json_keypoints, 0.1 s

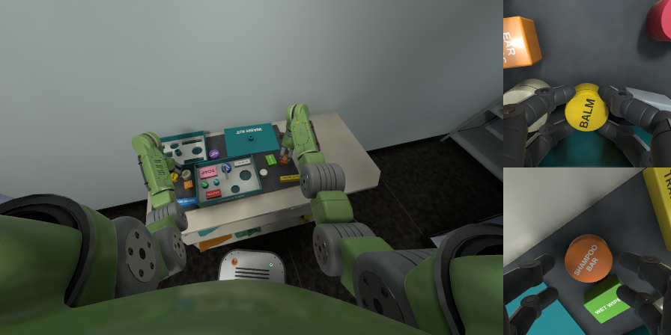R 631 -138 86, 0 0 -100, -97 25 0, 59, tips 18 -38 147, 18 38 146, -18 38 146, -18 -38 146. L 482 425 44, 0 0 -100, -27 96 0, 20, tips 19 17 147, 18 -19 146, -18 -19 146, -18 18 146. Base. Camera 103 6 788, 52 4 -85, 7 -100 0
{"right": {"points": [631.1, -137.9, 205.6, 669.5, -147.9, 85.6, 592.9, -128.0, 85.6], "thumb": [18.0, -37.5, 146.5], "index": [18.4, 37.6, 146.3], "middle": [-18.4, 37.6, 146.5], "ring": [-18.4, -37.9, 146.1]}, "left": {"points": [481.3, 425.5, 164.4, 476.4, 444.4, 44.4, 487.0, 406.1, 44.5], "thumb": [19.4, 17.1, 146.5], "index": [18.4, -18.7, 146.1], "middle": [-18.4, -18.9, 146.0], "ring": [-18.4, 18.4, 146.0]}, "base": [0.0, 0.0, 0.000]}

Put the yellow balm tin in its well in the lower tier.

{"right": {"points": [630.8, -137.9, 205.9, 669.5, -148.0, 85.9, 592.4, -128.0, 85.8], "thumb": [18.0, -37.7, 146.6], "index": [18.4, 38.2, 146.2], "middle": [-18.4, 37.3, 146.4], "ring": [-18.4, -38.2, 146.1]}, "left": {"points": [481.3, 425.2, 181.3, 478.4, 437.1, 61.3, 485.1, 412.9, 61.4], "thumb": [18.9, 6.5, 142.4], "index": [18.4, -2.8, 140.1], "middle": [-18.4, -3.1, 140.0], "ring": [-18.4, 4.3, 140.2]}, "base": [0.0, -0.1, 0.000]}
